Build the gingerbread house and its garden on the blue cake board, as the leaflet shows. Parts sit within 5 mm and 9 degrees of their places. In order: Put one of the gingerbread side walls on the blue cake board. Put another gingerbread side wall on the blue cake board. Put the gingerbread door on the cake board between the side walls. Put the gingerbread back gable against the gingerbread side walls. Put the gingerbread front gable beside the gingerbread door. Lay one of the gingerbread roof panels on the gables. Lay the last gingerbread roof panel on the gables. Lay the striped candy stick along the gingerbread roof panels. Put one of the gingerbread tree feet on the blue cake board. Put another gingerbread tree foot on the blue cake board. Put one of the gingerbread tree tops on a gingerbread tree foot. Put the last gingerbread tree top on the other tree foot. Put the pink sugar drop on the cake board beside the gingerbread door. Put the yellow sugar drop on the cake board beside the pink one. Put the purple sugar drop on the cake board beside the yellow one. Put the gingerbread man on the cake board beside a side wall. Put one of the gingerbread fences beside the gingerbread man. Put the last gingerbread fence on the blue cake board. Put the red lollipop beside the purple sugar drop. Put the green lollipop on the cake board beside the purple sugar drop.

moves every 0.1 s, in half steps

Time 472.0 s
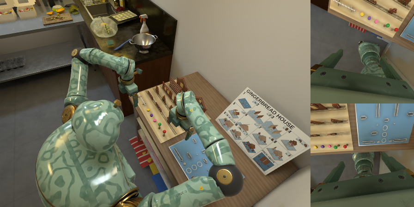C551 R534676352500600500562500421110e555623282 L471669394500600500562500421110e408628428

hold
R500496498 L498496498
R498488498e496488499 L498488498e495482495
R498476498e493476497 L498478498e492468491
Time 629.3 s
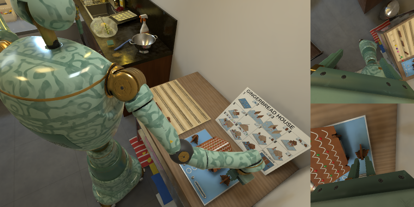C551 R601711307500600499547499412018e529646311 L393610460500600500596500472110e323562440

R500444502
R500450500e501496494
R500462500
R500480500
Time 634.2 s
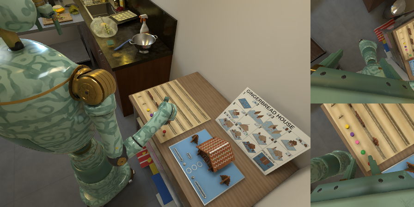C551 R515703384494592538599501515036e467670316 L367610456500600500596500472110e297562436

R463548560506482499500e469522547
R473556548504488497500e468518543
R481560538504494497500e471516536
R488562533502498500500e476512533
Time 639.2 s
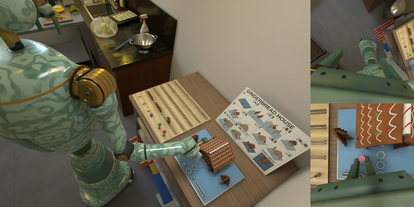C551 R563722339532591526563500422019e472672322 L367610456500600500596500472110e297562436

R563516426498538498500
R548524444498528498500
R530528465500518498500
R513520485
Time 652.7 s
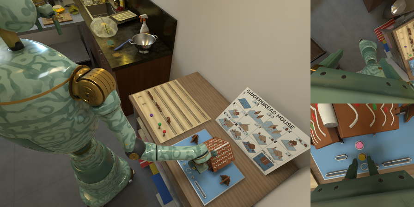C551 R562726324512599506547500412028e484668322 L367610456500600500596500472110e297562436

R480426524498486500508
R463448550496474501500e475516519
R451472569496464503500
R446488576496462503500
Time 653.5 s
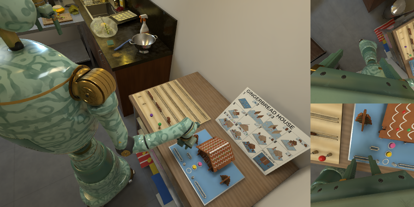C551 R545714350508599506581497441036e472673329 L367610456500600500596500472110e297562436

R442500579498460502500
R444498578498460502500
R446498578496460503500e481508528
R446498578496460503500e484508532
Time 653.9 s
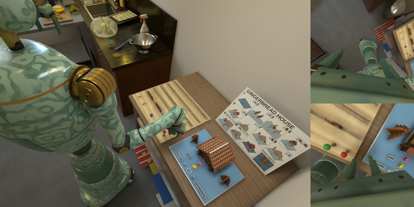C551 R533713366506600505594496467036e467675333 L367610456500600500596500472110e297562436

R444498578496460503500
R444498576496460503500
R446496576498460502500
R446498576498462500500
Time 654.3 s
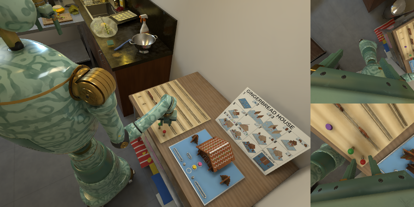C551 R522713383503600504600497496036e465676339 L367610456500600500596500472110e297562436

R446498576496462501500
R446498576496462503500
R448500576496460503500
R448506576498460500500
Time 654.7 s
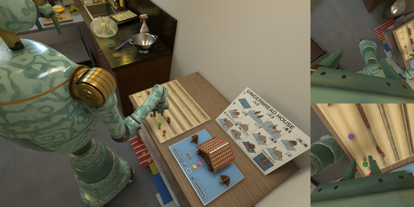C551 R511713400501600501597499525036e464677347 L367610456500600500596500472110e297562436

R450522567498464500500
R460544555498472502500
R473558538498480502500
R485558519
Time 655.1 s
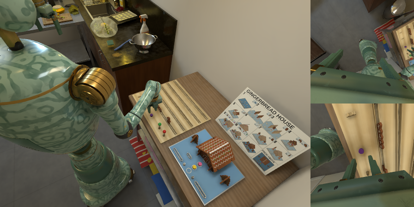C551 R502721412500600499589500545036e467676350 L367610456500600500596500472110e297562436

R495544505502496500500
R500524500
hold
hold
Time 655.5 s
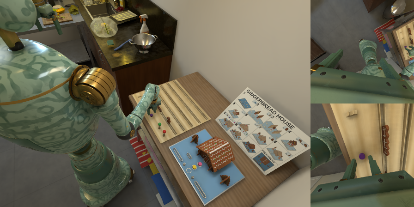C551 R502727413501600500588500547036e469676349 L367610456500600500596500472110e297562436

R500500500
hold
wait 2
R500516498500502500497
R500532498
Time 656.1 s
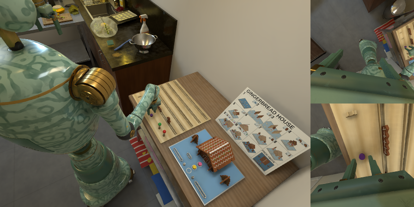C551 R502728413501600500589500546033e469676349 L367610456500600500596500472110e297562436

R500534498498500500497
R500524500
R500512500
R500504500502500500500
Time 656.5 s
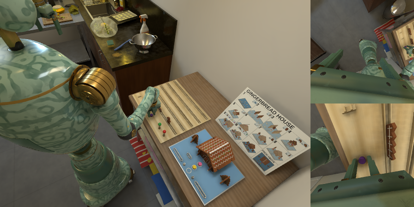C551 R502734413500600499589500546030e471675349 L367610456500600500596500472110e297562436

hold
R500498498500500500497
R500498500500500500496
R500500500
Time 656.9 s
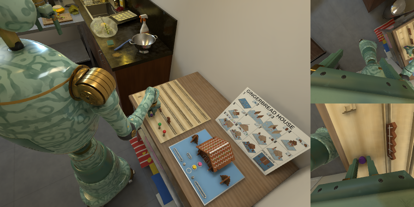C551 R502734413500600499589500546026e471675348 L367610456500600500596500472110e297562436

R500500500500500500497
hold
R500498500500500500497
hold
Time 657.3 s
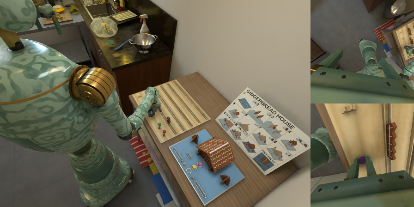C551 R502734413500600499589500546020e471675348 L367610456500600500596500472110e297562436

R500500500500500500497
hold
hold
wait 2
R500484500
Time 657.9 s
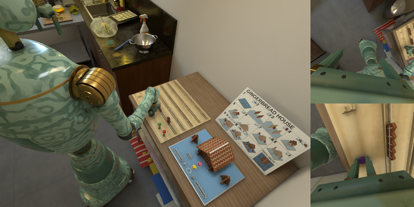C551 R502734413500600499589500546019e471675348 L367610456500600500596500472110e297562436

R500466498
R503444495
R508428488
R516422470
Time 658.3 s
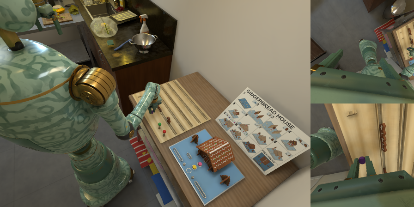C551 R503721411500600500589500546019e469676349 L367610456500600500596500472110e297562436

R529430449
R543454428
R552478412
R557492405e513496442
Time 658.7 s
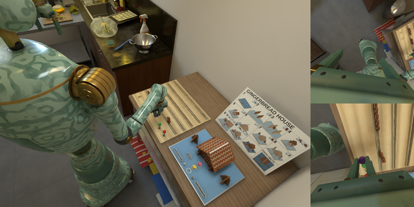C551 R512713395500600500589500546019e468676343 L367610456500600500596500472110e297562436

R558498403e516492438
R556502403e518488435
R556502403e520484435
R556502403e518482439
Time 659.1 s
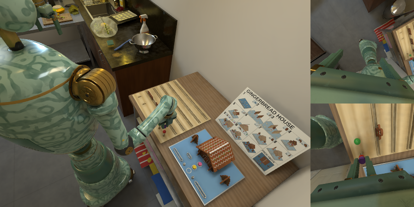C551 R524713375500600499589500546019e471674329 L367610456500600500596500472110e297562436

R556502403e517480444
R557502405e516480450
R557502405e515478454
R557500405e516478458
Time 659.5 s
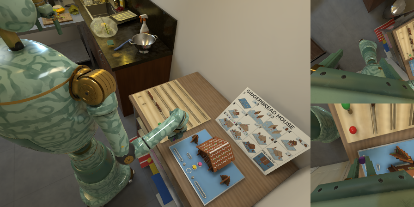C551 R535713354500600499589500546019e474669318 L367610456500600500596500472110e297562436

R556500403e517478464
R557502405e520478467
R555504405e521478471
R553508408e524480477
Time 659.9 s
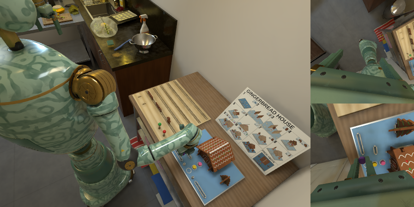C551 R547714334500600499589500547019e478664310 L367610456500600500596500472110e297562436

R550516415e525482485
R541538431e522488496
R531556449e517494505
R516560470e512500510
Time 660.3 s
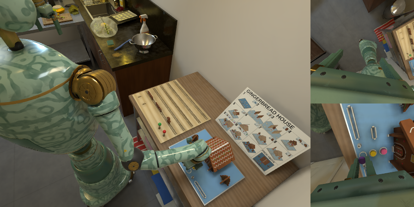C551 R555723320500600499589500547019e483662309 L367610456500600500596500472110e297562436

R507552486498498498500e506504511
R500534498
R498514502
R498504500
